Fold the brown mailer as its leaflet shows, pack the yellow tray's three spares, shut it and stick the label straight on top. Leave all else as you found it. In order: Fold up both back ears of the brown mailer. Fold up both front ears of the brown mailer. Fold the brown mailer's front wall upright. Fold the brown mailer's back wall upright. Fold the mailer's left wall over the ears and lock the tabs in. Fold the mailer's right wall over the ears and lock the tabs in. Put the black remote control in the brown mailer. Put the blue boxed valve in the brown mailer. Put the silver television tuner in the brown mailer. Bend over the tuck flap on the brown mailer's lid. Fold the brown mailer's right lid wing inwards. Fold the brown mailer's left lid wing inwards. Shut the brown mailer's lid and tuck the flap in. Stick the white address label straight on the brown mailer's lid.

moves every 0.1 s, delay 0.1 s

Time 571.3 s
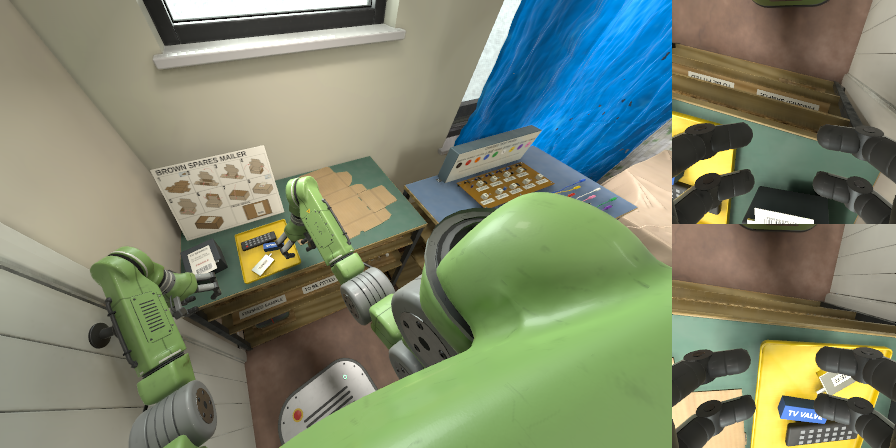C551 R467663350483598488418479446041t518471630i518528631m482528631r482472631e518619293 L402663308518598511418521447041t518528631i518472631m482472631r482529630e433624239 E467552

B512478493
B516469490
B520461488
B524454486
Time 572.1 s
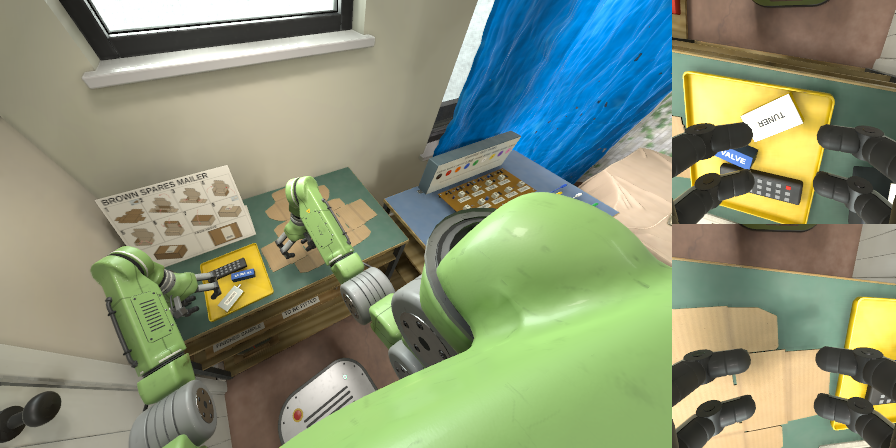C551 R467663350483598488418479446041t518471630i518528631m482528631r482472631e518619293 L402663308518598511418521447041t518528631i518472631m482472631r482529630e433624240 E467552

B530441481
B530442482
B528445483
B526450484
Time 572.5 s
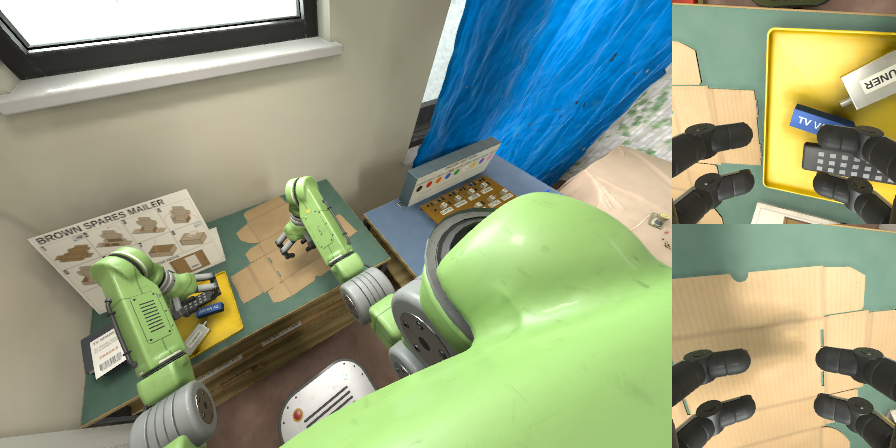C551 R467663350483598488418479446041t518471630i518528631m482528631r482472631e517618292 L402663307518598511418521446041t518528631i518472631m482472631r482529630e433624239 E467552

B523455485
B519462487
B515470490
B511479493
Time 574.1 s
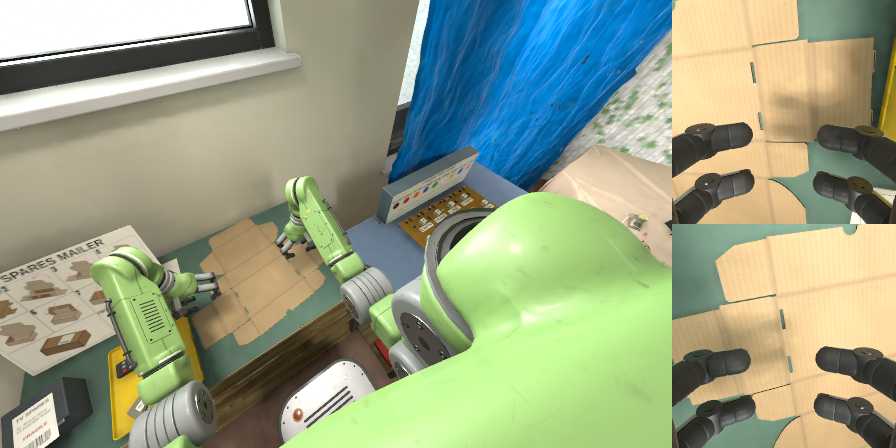C551 R467663350483598488418479446041t518471630i518528631m482528631r482472631e517619293 L402663307518598511418521447041t518528631i518472631m482472631r482529630e433624239 E467552

E524503
E555508
E588512
E610516
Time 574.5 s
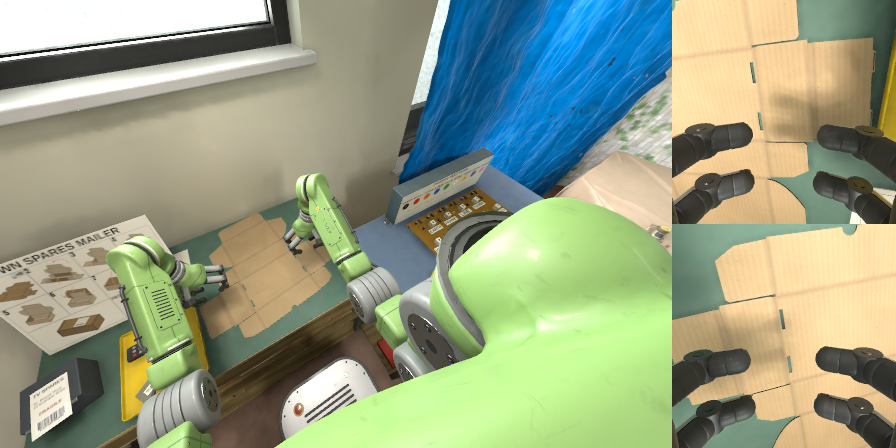C552 R478663352482598490414479454041t518471630i518528631m482528631r482472631e523618291 L410663316519598510414521454041t518528631i518472631m482472631r482529630e434623245 E472552

E614516
E600514
E568509
hold
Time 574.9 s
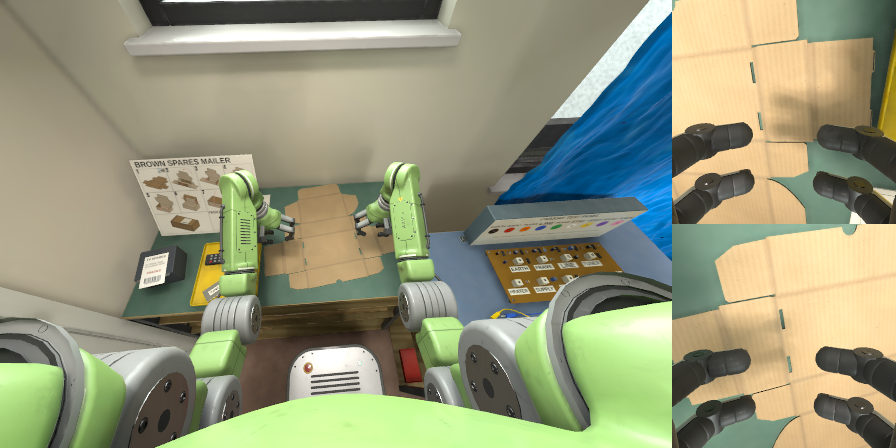C555 R529662352479598498403479493041t518471630i518528631m482528631r482472631e546617277 L452662346521598501402521493041t518528631i518472631m482472631r482529630e446622271 E496556

hold
hold
hold
hold
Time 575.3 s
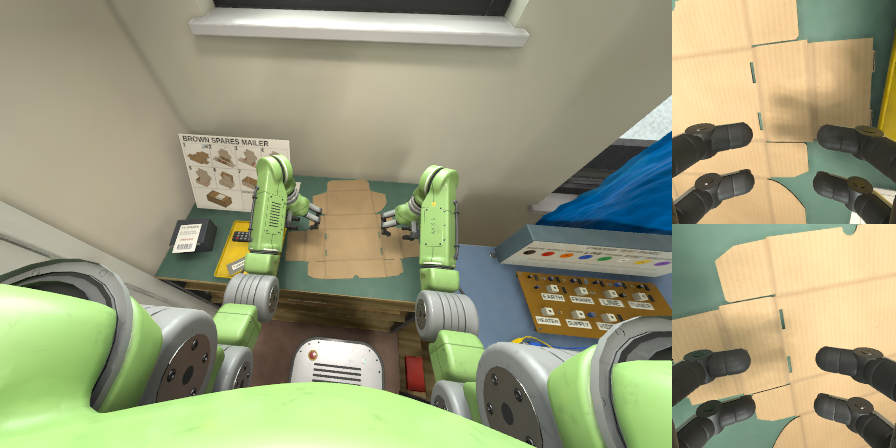C556 R550661345479598502403479510041t518471630i518528631m482528631r482472631e554617269 L473661353521598498403521510041t518528631i518472631m482472631r482529630e454622280 E506557

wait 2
R500502499e500503501 L500502499e500503501
R500508499e500509501 L500508499e500509501
R500512499e500513501 L500512499e500513501
R500510499e500511501 L500510499e500511501
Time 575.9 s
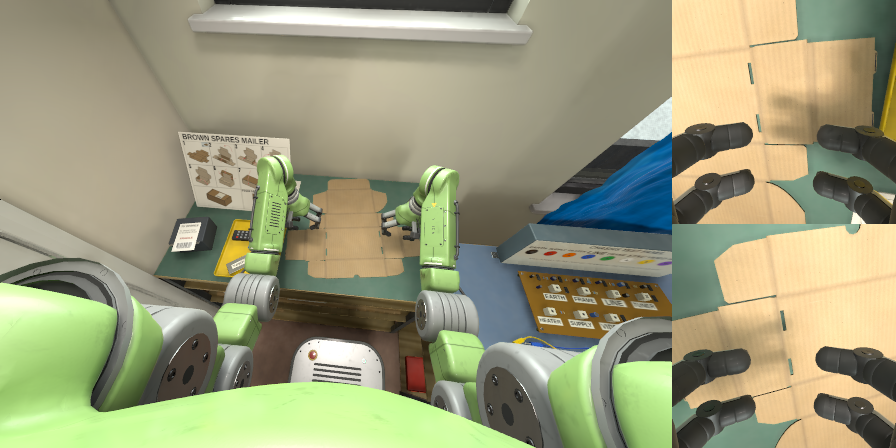C556 R550661345479598502403479510041t518471630i518528631m482528631r482472631e554616269 L474662353521598498403521510041t518528631i518472631m482472631r482529630e454621281 E506557

R500504499
L500500499
hold
hold
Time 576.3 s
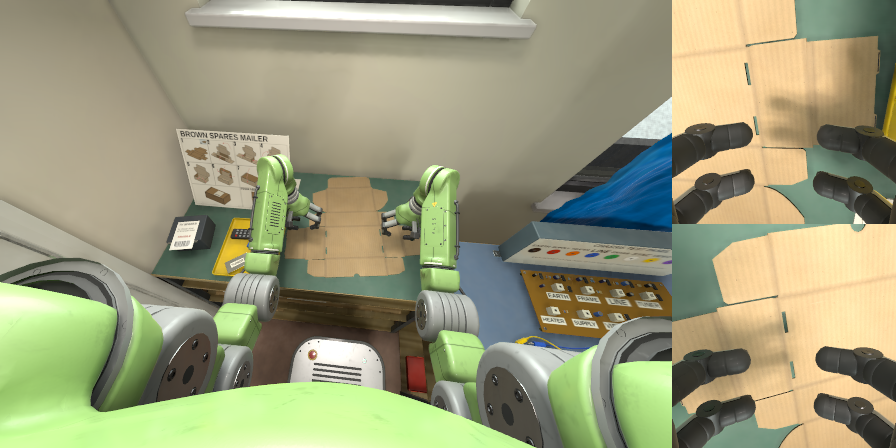C556 R550661345479598502403479510041t518471630i518528631m482528631r482472631e554617269 L474661353521598498403521510041t518528631i518472631m482472631r482529630e454622280 E506557

hold
R501506511502501499500t500498500i500502500m500502500r500498500 L501505507501498501500t500502500i500498500m500498500r500502501
R503512522504501498500 L502512514502496501500
R504516529505502497500 L503515519503495501500
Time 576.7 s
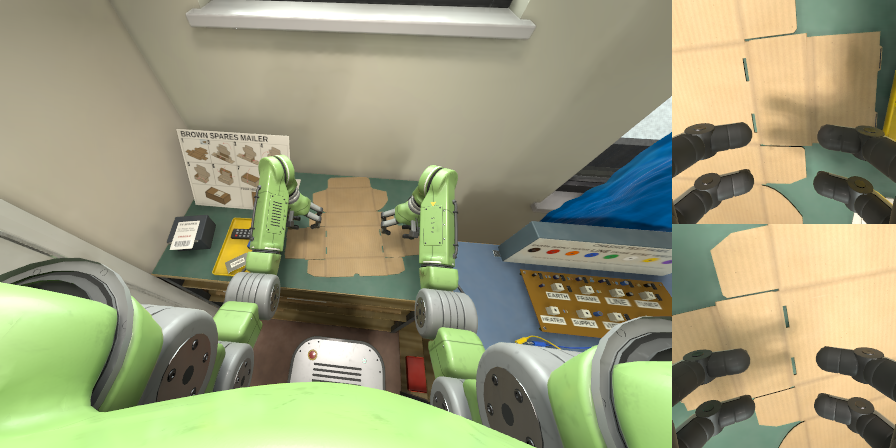C556 R551663349480598504403480510043t518470630i518529631m482529631r482471631e554617270 L474663355520598499402520508042t518529631i518471631m482471631r482530631e455622282 E506557

R504517532505502496500 L503517521504495501500
R504517532506502496500 L504517521504495502500
R504517532506503496500 L504517520504494502500
R505517532507503496500 L503517520504494501500
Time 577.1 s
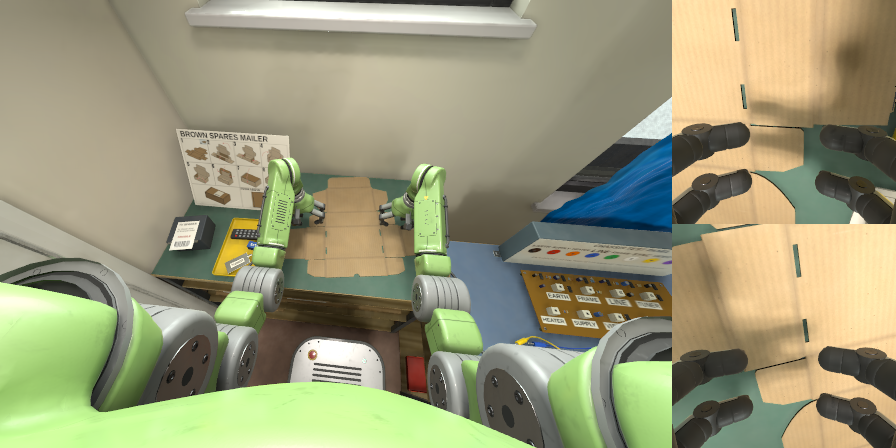C556 R553671362486598511402484512045t518469630i518530631m482530631r482470631e554619278 L476671364518598504402517502044t518530631i518470631m482470631r482530631e456625286 E506557

R505517532507502497500 L503517520504495501500
R504515529506502497500 L503515519504495502500
R503513525505502497500 L502513516504495502500
R502508514 L501507508
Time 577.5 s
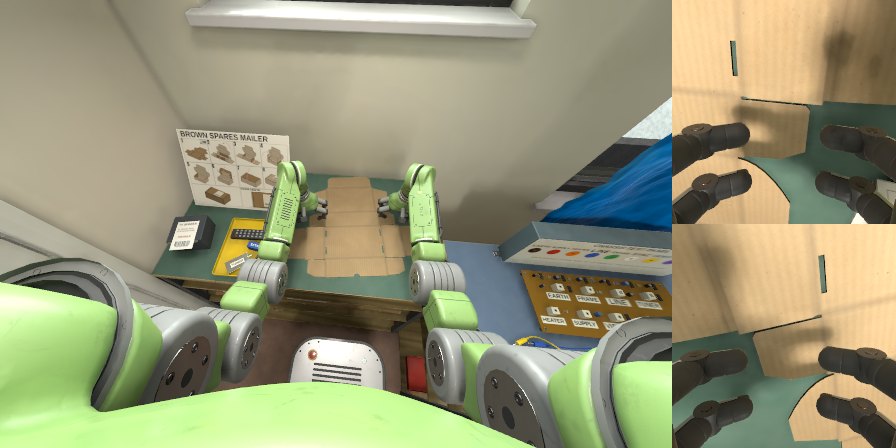C556 R555678376491598519402488514045t518469630i518530631m482530631r482470631e554618286 L477678374515598511401515495044t518530631i518470631m482470631r482530631e457625290 E506557

hold
R500498499
hold
R500501499501500499500 L500501500
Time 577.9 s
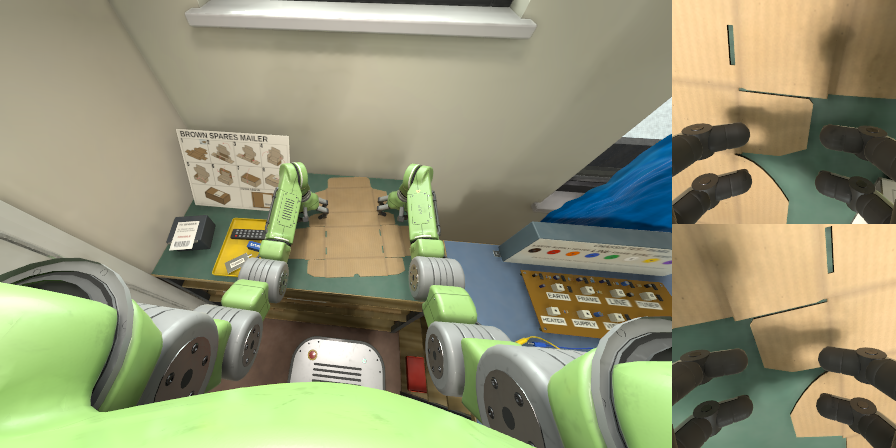C556 R555679379492598520402489514045t518469630i518530631m482530631r482470631e554618288 L477679375514598512401515493044t518530631i518470631m482470631r482530631e457625291 E506557

R501511500 L501511500
R502520500 L502520499
R502518500501501500500 L501519499
R501512499 L500513498
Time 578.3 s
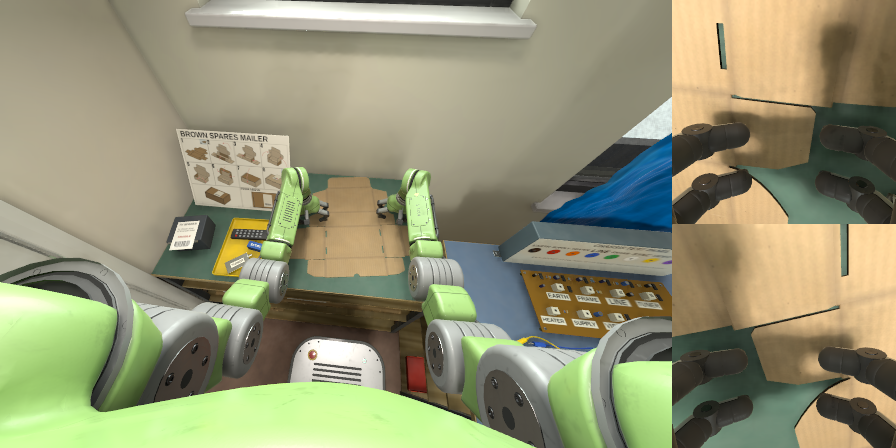C556 R556685379493597521402489514045t518469630i518530631m482530631r482470631e554618289 L477685375514598512401515493044t518530631i518470631m482470631r482530631e458626291 E506557

R501506495500499500500 L502506497500501499500
R501502491498498501500 L504502494498502498500
R502501486496497503500 L507501491496503497500
R505501483495497504500 L510501490495505497500
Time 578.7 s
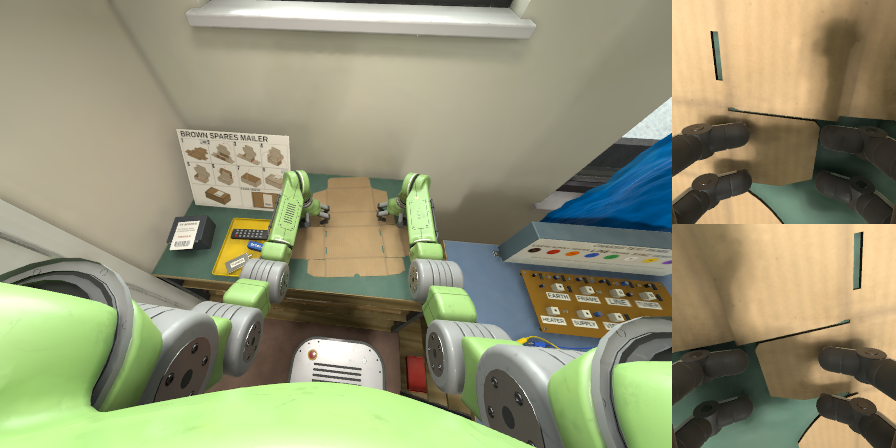C556 R557687378492598520402489514044t518470630i518530631m482530631r482470631e554620288 L478688374515598511401516495044t518530630i518470631m482470631r482530631e458626291 E506557

R508501481495497504500t500499501 L512501489495506497500
R510501479494497504500 L513501488495506497500
R511501477494497504500 L514501488496505498500t500499501
R511502476494497504500 L514501488498504498500
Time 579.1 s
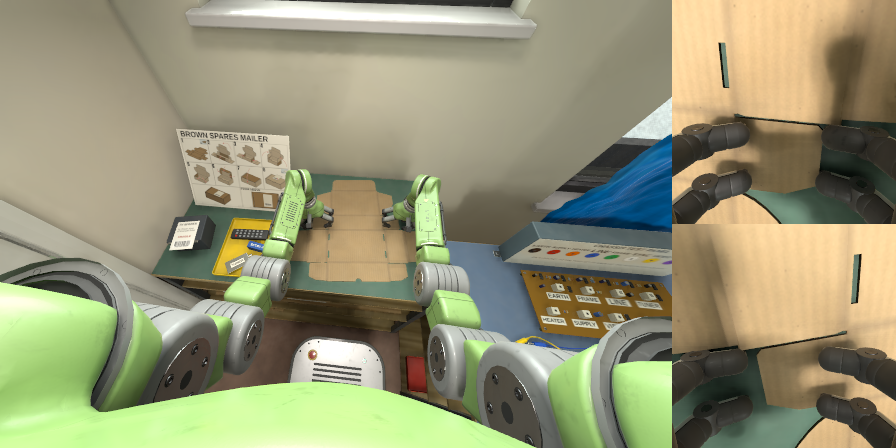C556 R560687369485598511402484509045t518470630i518530631m482530631r482470631e557620286 L483688370520598501402520502045t518531630i518470631m482470631r482531631e459625292 E506557

R512502477494498504500t500499502 L514501488499504499500
R511501479494498504500 L514502488499504499500
R509501481496500503500 L512501490499503499500t500499501
R508502484498502501500 L510501492499503499500
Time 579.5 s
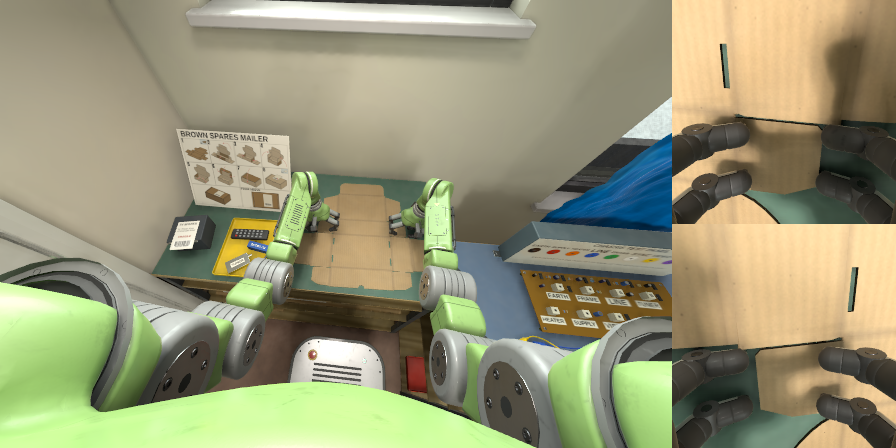C556 R565687360480598503402480508044t518470631i518530631m482530631r482470631e560620283 L489688366520598499402520508045t518531631i518470631m482470631r482531631e460626291 E506557

R506502488 L507502493
R503502492 L505502495500501500500t500498501
L503502496r500500499
R501502497t500497501 Lt500499500
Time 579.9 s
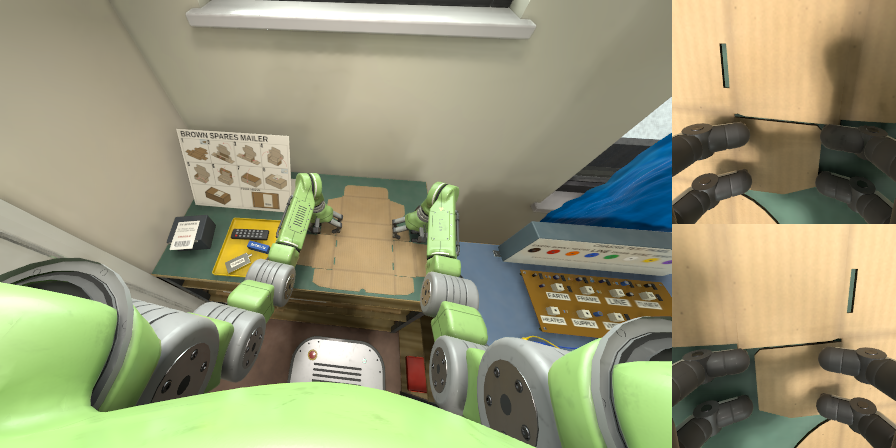C556 R567688357480598503402480509044t518471631i518530631m482530631r482470631e560622280 L491688364520598498403520510045t518531631i518470631m482470631r482531631e461626290 E506557

hold
hold
R498501499 L502501498r500500501
R496502499t500496502 L503501498500500499500
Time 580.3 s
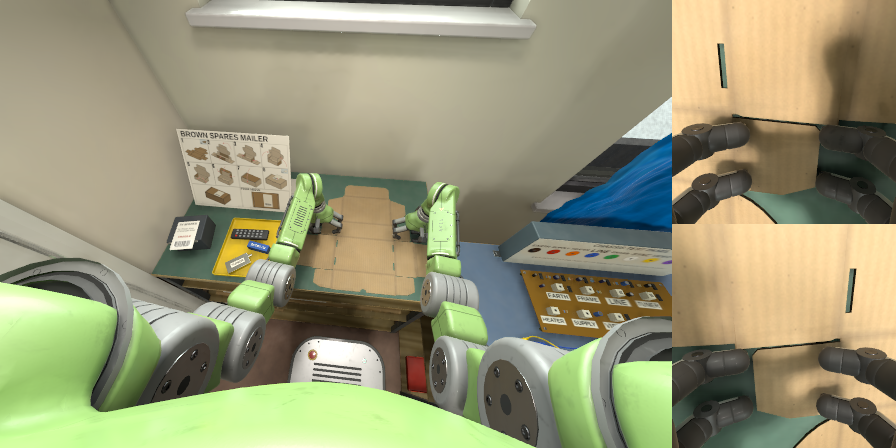C556 R567688356480598503402480510044t518470630i518530631m482530631r482470630e561622280 L491688364520598498403520510044t518530630i518470631m482470631r482531630e461626290 E506557

R495502499 Lt500500501
R495502500 L502502499
R495503499 L502502499t500500501
R496503499t500500501
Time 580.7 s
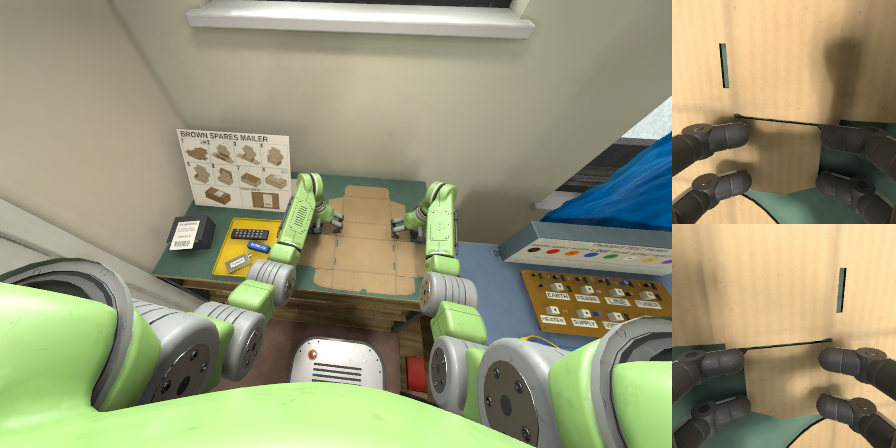C556 R566687357481598503402480510047t518467631i518530631m482530631r482468631e560622281 L492688365520598498403520510045t518531631i518470631m482470631r482531631e461626291 E506557

Rt500502500i500497499m500497499r500504499
Rt500505499i500494498m500494498r500507498
hold
R497498499 L501498499
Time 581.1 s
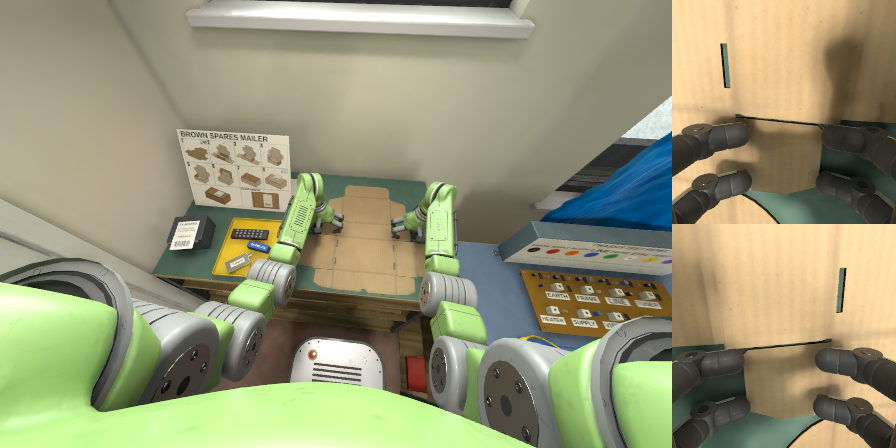C556 R566688357481598503402481510043t518468630i518527629m482527629r482468630e560622280 L492688365520598498403520510045t518531631i518470631m482470631r482531631e461626291 E506557

R496493499i500499500m500499500 L501494499t500498501r500499500
R495488499t500502500i500501501m500501501r500504500 L502489498t500497500
R493485499t500501500i500502501m500502501r500502500 L505484498t500497499i500503499m500503499r500497499
R489482499i500503501m500503501 L509480497t500495498i500506498m500506498r500494498
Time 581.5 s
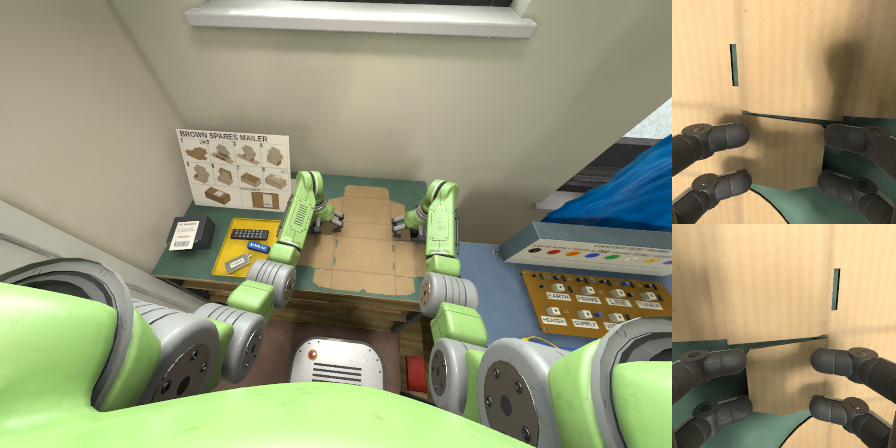C556 R565684356480598502402480510041t518468631i518525629m482525629r482469630e560621279 L492685364520598498403520510047t518533632i518470631m482470631r482532631e461626289 E506557

R485480500r500502500 L513479497t500494498i500507498m500507498r500492498
R480481500500500501500t500502499r500503499 L519481496i500504499m500504499r500493498
R476485501t500503499r500504499 L524485496t500495499i500501500m500501500r500495499
R472491501t500504499i500499500m500499500r500505499 L527491495t500497500i500498500m500498500r500497500
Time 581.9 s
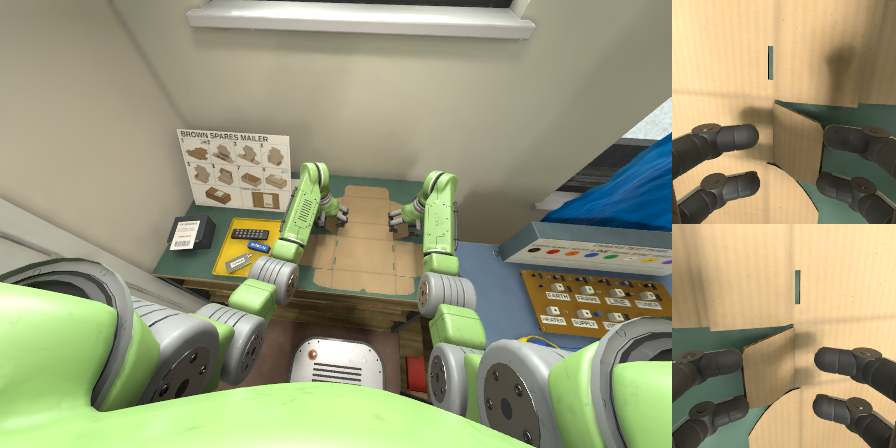C556 R560675358481598504402481510045t518466630i518528630m482528630r482467630e558620280 L498675364520598499403520510040t518532630i518476629m482476629r482530630e464624291 E506557

R471497501i500499500m500499500 L528497495t500498501i500497501m500497501r500498501
R472505501499500502500t500503501i500500499m500500499 L527504495499500498500i500496501m500496501r500500501
R475511500499500504500i500501500m500501500 L524510496499500497500t500501502r500502502
R481517500500500505500t500498503i500502500m500502500r500498503 L518517496499500496500
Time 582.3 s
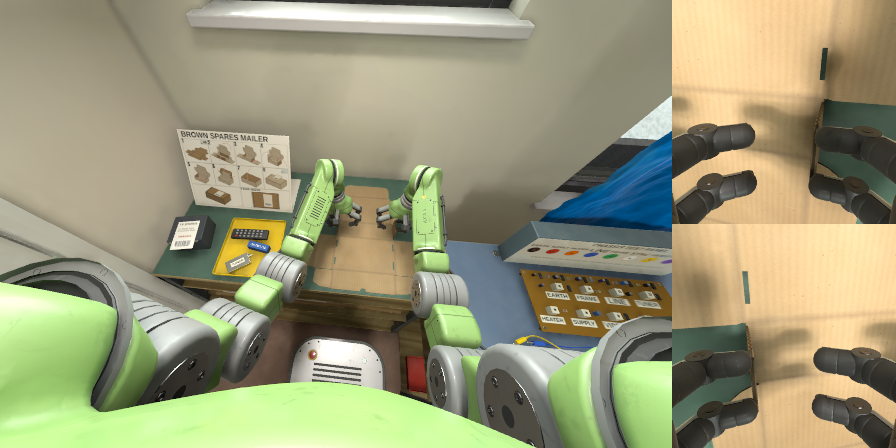C556 R548673359480598504403480510037t518474627i518527629m482527629r482475627e554619281 L509673363521598499403521510037t518526628i518473630m482473630r482525628e468622293 E506557

R487523499500500505500i500502501m500502501r500495504 L511523497499500495500t500504503i500498501m500498501
R493518501501500506500t500498501i500503501m500503501r500495502 L506518499499500494500t500502501i500497501m500497501r500504502
R498516499501500505500r500496502 L501516498500500495500t500502501r500504502
R501514497501500504500 L499515498500500496500t500501500r500503501
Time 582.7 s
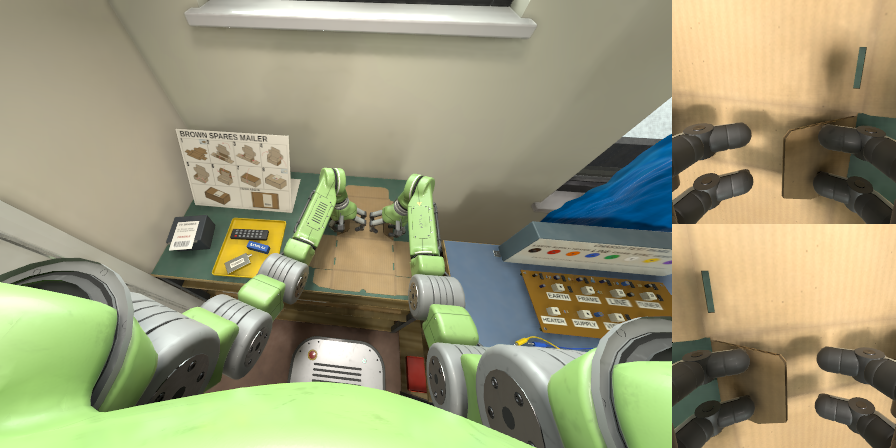C556 R544681359473596503404473510043t518471630i518530630m482530630r482470630e553622279 L513681362527596497404527510043t518530630i518470631m482470631r482529630e469624291 E506557

R501512498501500503500r500498501 L498513498500500497500
R501509499 L499508499r500502501
R501503499500500500500r500498501 L498504499
R508493499499500496500t500499501e500493502 L491493501500500503500e500501501
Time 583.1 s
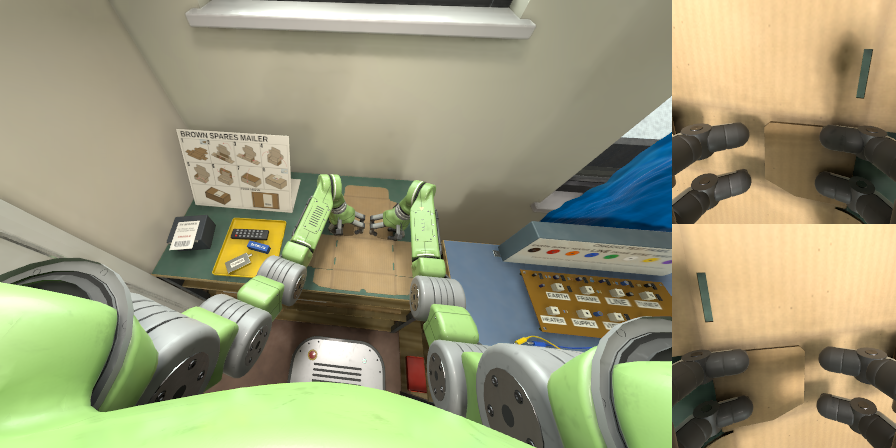C556 R544685359470595504405469510044t518470630i518530630m482530630r482470630e554623279 L513686362530595497405530510045t518530630i518469631m482470631r482530630e468625291 E506557

R516485496499500493500 L482484500501500507500
R523484488499500492500 L475483494501500508500
R526489477499500492500r500501500 L471489483501500507500r500499499
R517494462500500496500r500501499 L476494466
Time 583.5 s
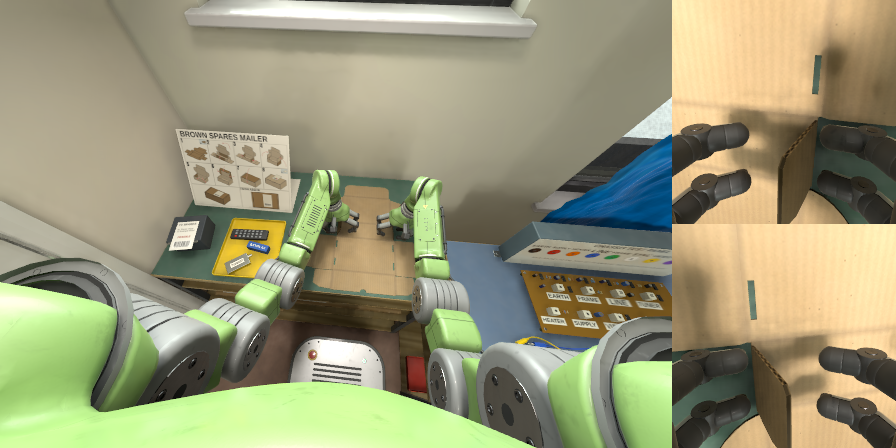C557 R552681355479598503403479510045t518470631i518530631m482530631r482468631e555621277 L504681360521598498403522510045t518530630i518469631m482469631r482532632e466626289 E506557

R506498449500500501500 L482498451500500500500
R506500443r500501499 L482500445499500499500
R511501443 L477501446
R513503445 L475502448
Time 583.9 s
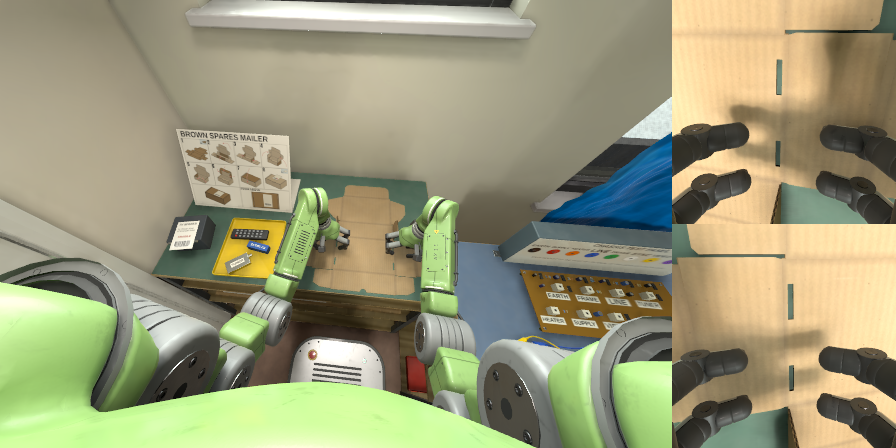C556 R556680337480598504403479510045t518469631i518530631m482530631r482469631e554626259 L497680343521598499403521510045t518530630i518469631m482469631r482531631e459633272 E506557

R513503446 L475503450
R512503452 L478503456
R510502461 L482502464
R506501477 L490501478
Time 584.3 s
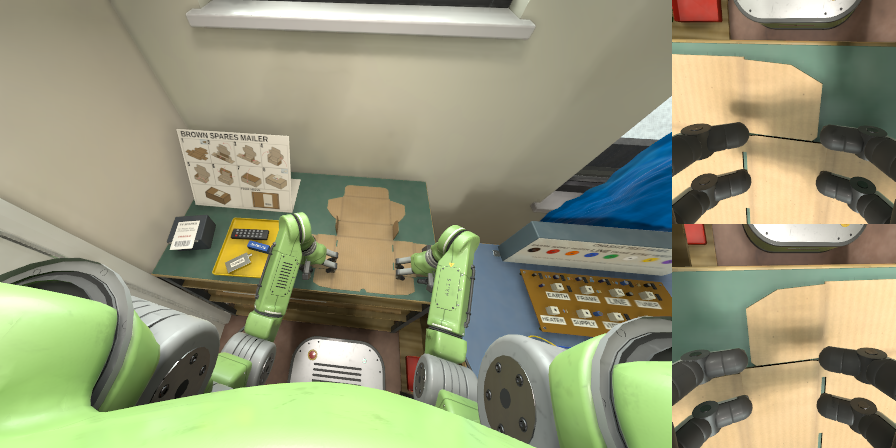C556 R563681313480598504403479510045t518469631i518530631m482530631r482469630e550627240 L485681321521598499403521510045t518530630i518469631m482469631r482531631e452636251 E506557

hold
hold
hold
hold
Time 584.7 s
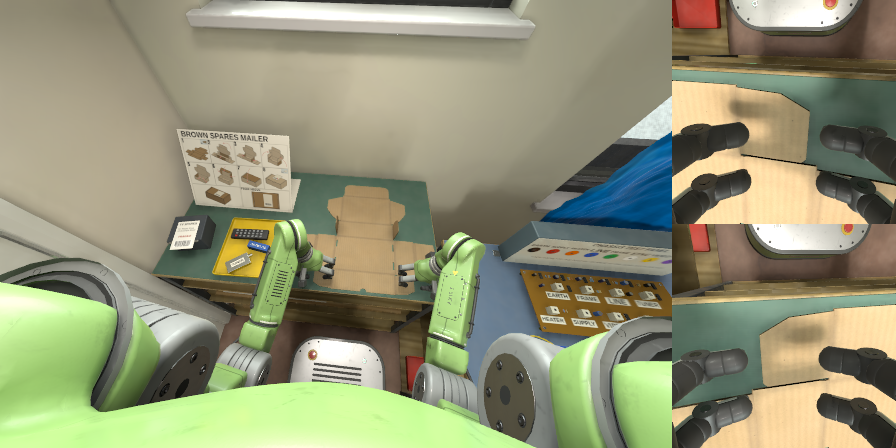C556 R564681309480598503403480510045t518469631i518530631m482530631r482469630e549627235 L484681317521598498403521510045t518530630i518469631m482469631r482531631e451636246 E506557

hold
R499510499 L500510499e499497498
R498520499 L501521500e499499497
R496518500 L504518500e499501498
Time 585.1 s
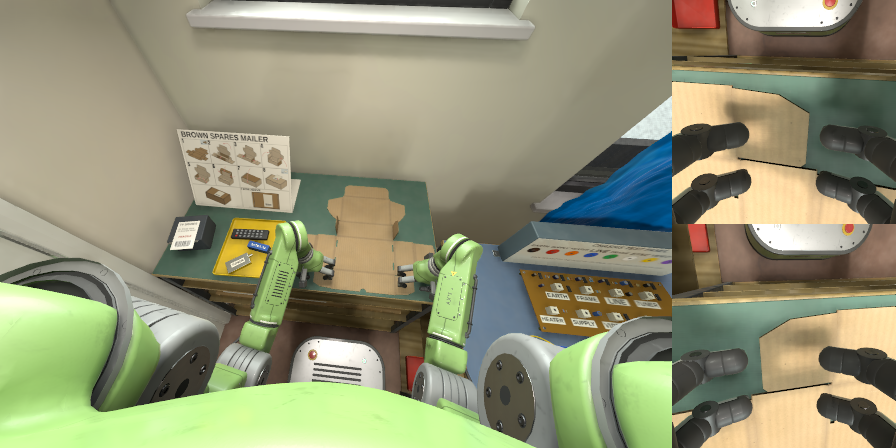C556 R563685309480598502403480510045t518469631i518530631m482530631r482469630e549628236 L484685317521598498403521510045t518530630i518469631m482469631r482531631e451636246 E506557

R494510501 L506510499
R493503501 L507503498
R492503499r500500501 L507502498
R494503499 L505502499
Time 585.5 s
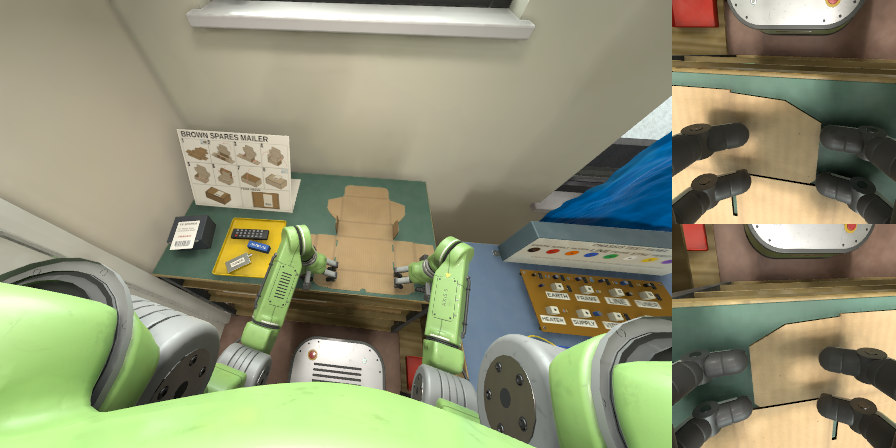C556 R561688310480598503402480510045t518470630i518530631m482530631r482470630e549629235 L487688317520598498403520510045t518530630i518469631m482469631r482531630e451636246 E506557

L503502499t500500501r500500501
R497503499
Rt500502501 Lt500498501
L501502499
R497499499t500503501 L501498499t500497501r500498501
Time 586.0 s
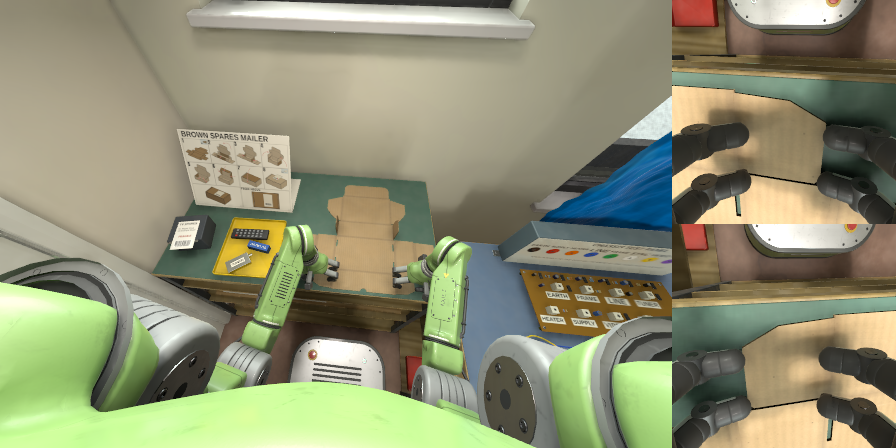C556 R561688310481598503402481510047t518468630i518530631m482530631r482468631e549629235 L487688317520598498403520510047t518532630i518469631m482469631r482532630e451636246 E506557

R497494499 L502494499
R496489499r500502500 L503489499
R495485499t500505499r500503499 L505484498t500495500
R491482499r500504499 L508481497t500495499r500496499
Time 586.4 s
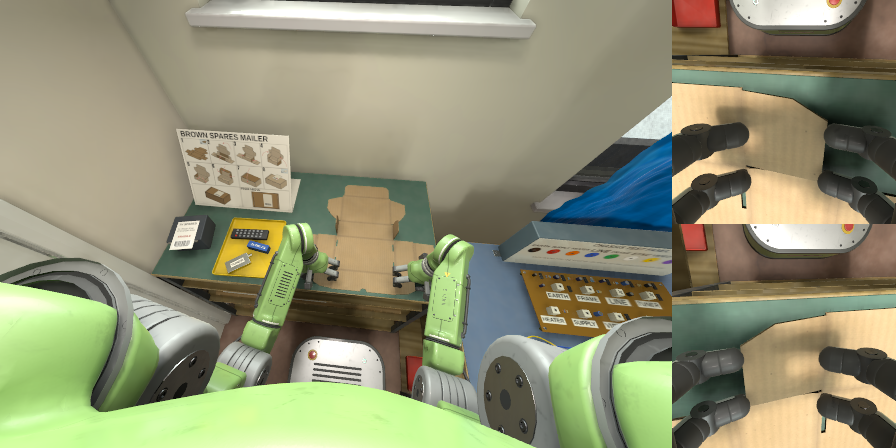C556 R560684309481598503402480510048t518466632i518530631m482530631r482467632e549628234 L488684317520598498403520510048t518533632i518469631m482469631r482533632e451635246 E506557

R487481500t500507498 L513480497t500494499
R481482500r500505499e501500500 L519482497t500493498r500495498
R476485501t500508498r500506499e501502499 L523485496t500492498r500494498
R472491501t500508499e501502499 L527490496t500491498r500493498
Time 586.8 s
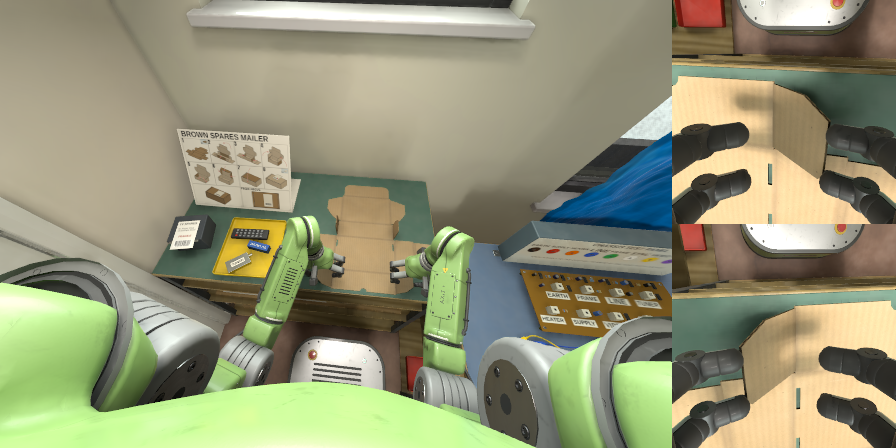C556 R555675311482598503402481510047t518467630i518530631m482530631r482468630e549626235 L493675317519598499402519510048t518534631i518469631m482469631r482533631e452634249 E506557

R470498501t500507500e501503498 L529497496t500492499
R472505501499500503500 L527504496499500498500t500496501
R476510501499500504500t500500503r500496503 L524509496499500496500r500503503
R486510500500500504500t500497504r500493504 L514510497t500503503r500506504
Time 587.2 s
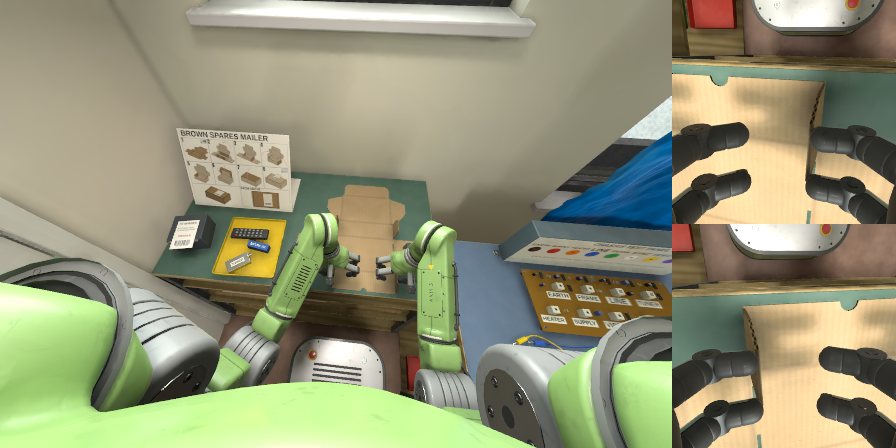C556 R543672312480598503403480510037t518477627i518530631m482530631r482478627e550627235 L504672316521598498403521511037t518523627i518469631m482469631r482523627e454633253 E506557

R495506499t500495503r500492503 Lt500505503r500506503
Rt500496502r500496501 Lt500505502r500504501
Rt500496501r500498500 Lt500504502
R500499499500500500500t500497500 L500499499500500500500t500503501
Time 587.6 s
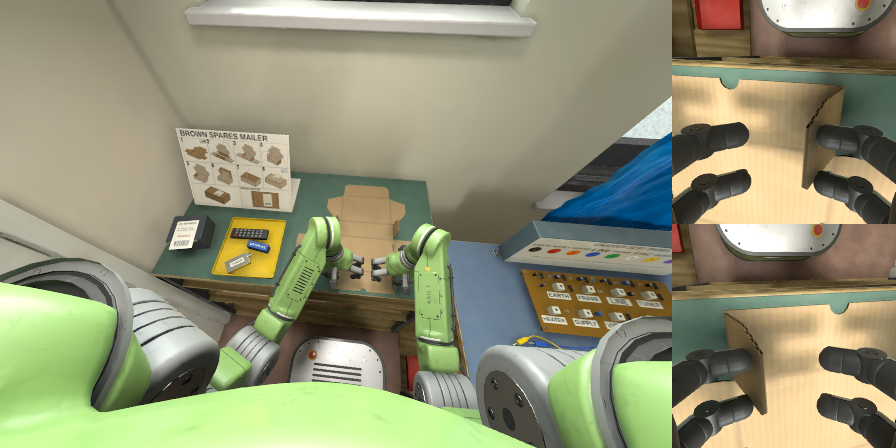C556 R541675311477597503403477510043t518471632i518531631m482531631r482470631e549628234 L506675315523597498403523510043t518529631i518469631m482469631r482530631e454634253 E506557

Rt500498500 L500500499t500502500
hold
R497503499500500501500t500499499 L502503499500500499500
R493509500500500502500 L505509499500500497500
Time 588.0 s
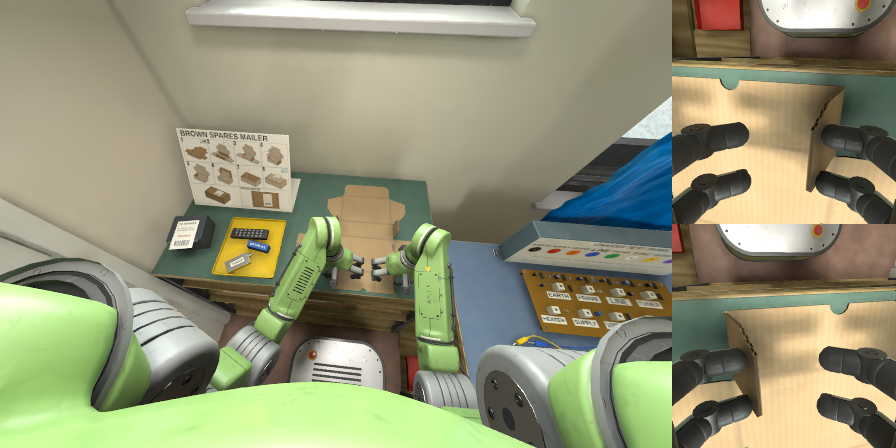C556 R541675311477597502403477510046t518469632i518531631m482531631r482469631e549628234 L507675315523597497403523510046t518531631i518469631m482469631r482531631e454634253 E506557

R493514500501500504500t500500499 L506514499500500496500
R496517499501500505500t500501500 L503517499500500496500t500500499
R499517499500500504500 L500517499500500496500
R501515499500500503500t500501500 L499515499500500496500t500499500
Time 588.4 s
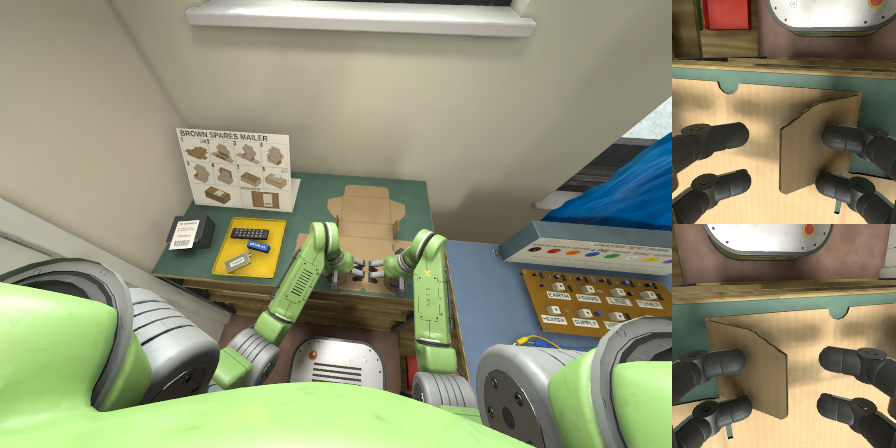C556 R539681312472596503405472509046t518469631i518531631m482531631r482469630e549630234 L509681315528596497404528510046t518531631i518469631m482469631r482530630e454636252 E506557

R501512499 L499511499t500499500
R501507499501501501500 L499507499
R500503499
hold
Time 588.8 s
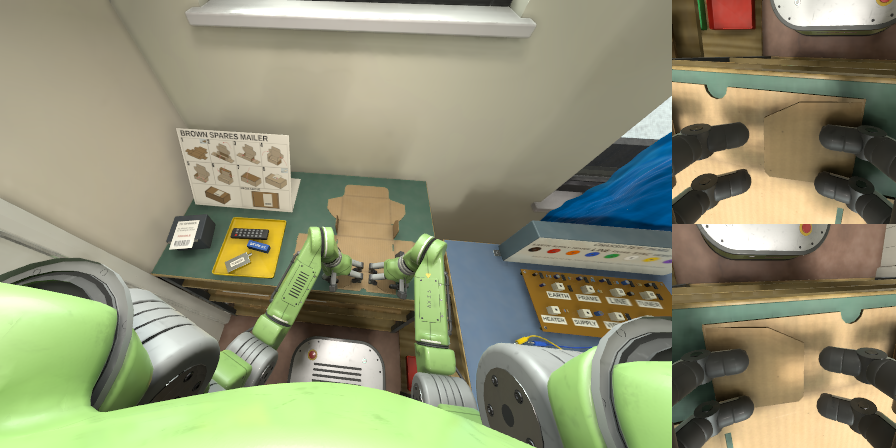C556 R539685312470595503405470510044t518470630i518531631m482531631r482470630e549631233 L508685315530595497405530510044t518530630i518469631m482469631r482530630e453637250 E506557

hold
R505492499499500497500t500495504i500505504m500505504r500493505 L494491501500500503500t500505504i500496504m500496504r500507505
R511483499499500494500t500488511i500509511m500509511r500488513 L487481503500500507500t500511510i500494509m500494509r500512512
R519481504499500489500t500484516i500514515m500514515r500479518 L480480508501500512500t500516515i500486515m500486515r500520517
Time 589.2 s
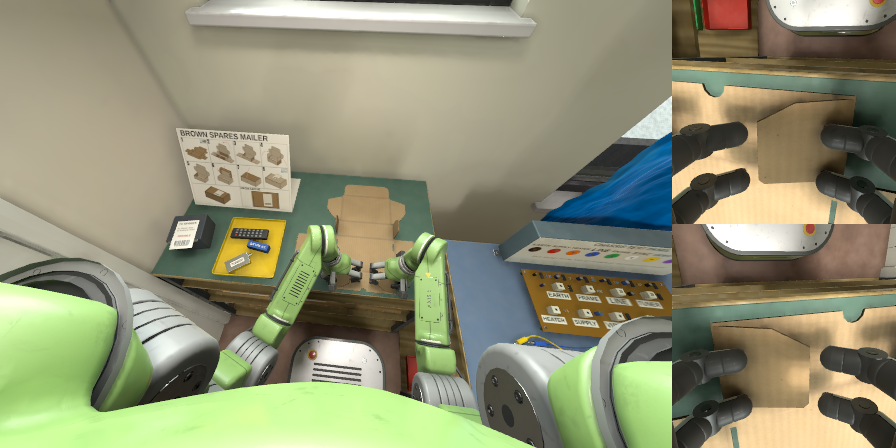C556 R541682311473596503404473510050t518467633i518533633m482533633r482467633e549631233 L506682315527596497404527510050t518533633i518467633m482467633r482533633e453637250 E506557

R524486509498500486500t500488512i500511511m500511511r500486512 L477485512502500516500i500490511m500490511r500511511
R521492521499499487500t500494505i500507505m500507505r500494504 L482485516502500517500i500491507m500491507r500506505
R515496533499499490500t500498501r500501500 L490483517501500515500t500503502i500496502m500496502r500500501
R510498541499500493500r500502499 L496488510501500509500t500501500
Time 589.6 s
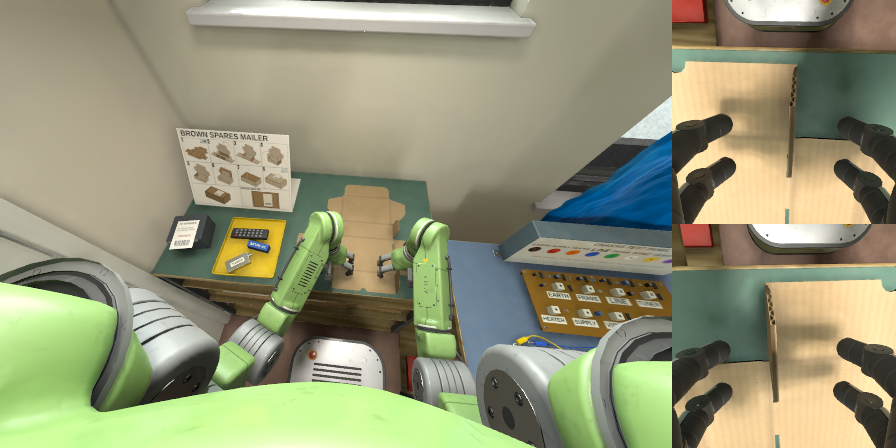C556 R550678318491600501401490510078t518453647i518547646m482547646r482451647e550628240 L498675321505600500401505511077t518547647i518453646m482453646r482549647e456633256 E506557

R507499545500500495500 Lr500499500
R505500545500500496500 L499499499500500501500
R504501542500501496500
R503509530501500497500 L500500499
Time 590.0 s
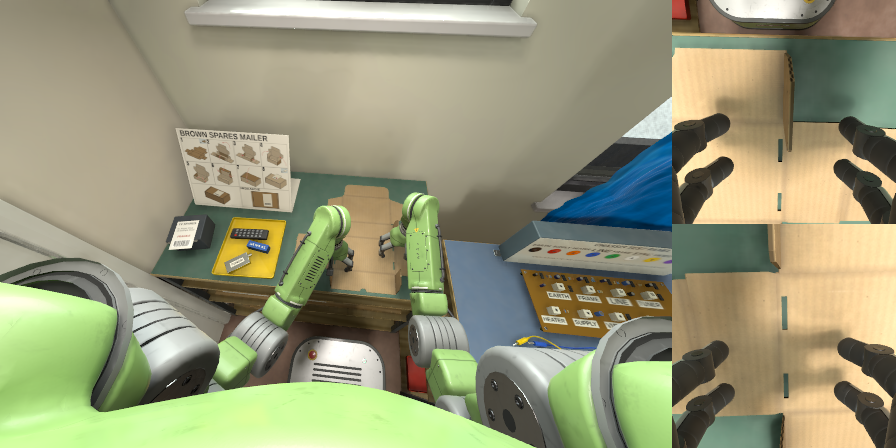C556 R554678337498600499401498510079t518452647i518547646m482547646r482452647e551626259 L497673323500600500401500511079t518547647i518452647m482452647r482548647e458631259 E506557

R501516516
R500517505
R500513500
R500508498
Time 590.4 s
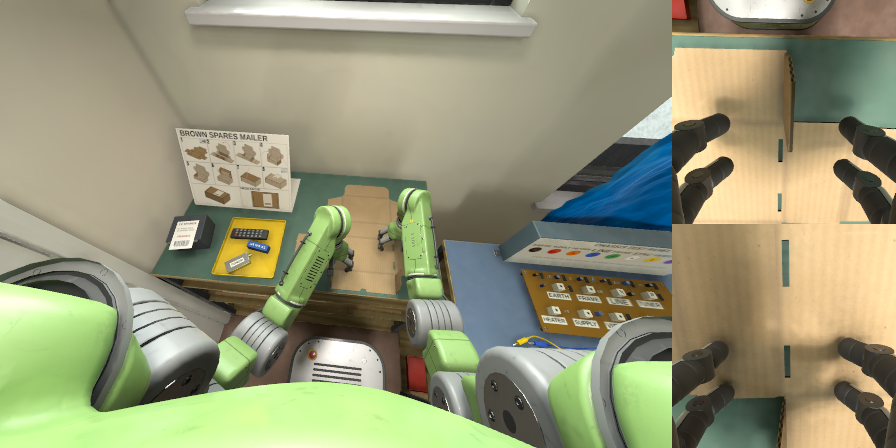C556 R555683344500600500401500510079t518452647i518547646m482547646r482452646e551626268 L497673322500600500401500511079t518547647i518452647m482452647r482548647e458631259 E506557

R500508498500500500500i500501501m500501501
hold
hold
Ri500502501m500502501
